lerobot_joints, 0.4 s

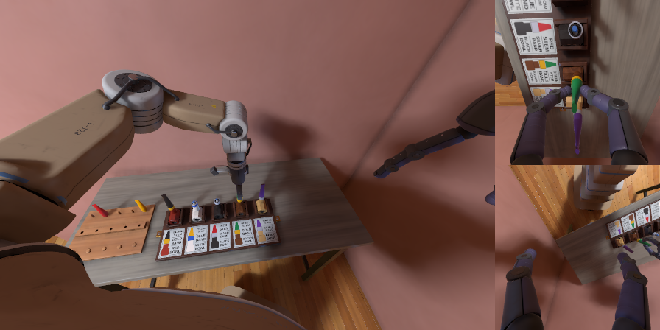R joints 151 18 -121 100 -72 55 75, 345 -194 448, 0 0 -100, 0 100 0, 126, tips 0 -74 146, 0 74 147. L joints 96 16 -114 82 -68 9 5, 427 184 134, -2 -1 -100, 88 48 -2, 11, tips 0 12 146, 0 -15 146. Torso joints 639. Base. Head 20 45. Camera 93 28 651, 66 24 -71, 34 -94 0
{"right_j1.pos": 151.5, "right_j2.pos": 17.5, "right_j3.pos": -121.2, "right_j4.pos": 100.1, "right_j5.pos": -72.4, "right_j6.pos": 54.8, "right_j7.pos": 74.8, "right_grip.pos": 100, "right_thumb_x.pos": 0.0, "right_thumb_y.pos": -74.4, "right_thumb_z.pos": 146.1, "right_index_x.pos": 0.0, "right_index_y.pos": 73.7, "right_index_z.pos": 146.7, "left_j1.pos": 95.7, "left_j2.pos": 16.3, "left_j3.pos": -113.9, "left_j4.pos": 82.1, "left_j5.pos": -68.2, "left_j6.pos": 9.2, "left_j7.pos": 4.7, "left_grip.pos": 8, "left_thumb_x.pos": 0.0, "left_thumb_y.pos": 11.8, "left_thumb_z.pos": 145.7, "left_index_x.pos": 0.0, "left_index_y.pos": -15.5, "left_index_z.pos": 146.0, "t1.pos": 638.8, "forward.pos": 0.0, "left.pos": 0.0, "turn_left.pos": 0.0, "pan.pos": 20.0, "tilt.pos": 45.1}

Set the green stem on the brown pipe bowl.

{"right_j1.pos": 151.5, "right_j2.pos": 17.5, "right_j3.pos": -121.2, "right_j4.pos": 100.1, "right_j5.pos": -72.4, "right_j6.pos": 54.8, "right_j7.pos": 74.8, "right_grip.pos": 100, "right_thumb_x.pos": 0.0, "right_thumb_y.pos": -74.4, "right_thumb_z.pos": 146.1, "right_index_x.pos": 0.0, "right_index_y.pos": 73.6, "right_index_z.pos": 146.8, "left_j1.pos": 94.8, "left_j2.pos": 16.1, "left_j3.pos": -114.0, "left_j4.pos": 81.3, "left_j5.pos": -67.8, "left_j6.pos": 8.8, "left_j7.pos": 5.2, "left_grip.pos": 25, "left_thumb_x.pos": 0.0, "left_thumb_y.pos": 26.0, "left_thumb_z.pos": 146.1, "left_index_x.pos": 0.0, "left_index_y.pos": -27.7, "left_index_z.pos": 146.3, "t1.pos": 638.8, "forward.pos": 0.1, "left.pos": 0.0, "turn_left.pos": 0.0, "pan.pos": 20.0, "tilt.pos": 45.0}
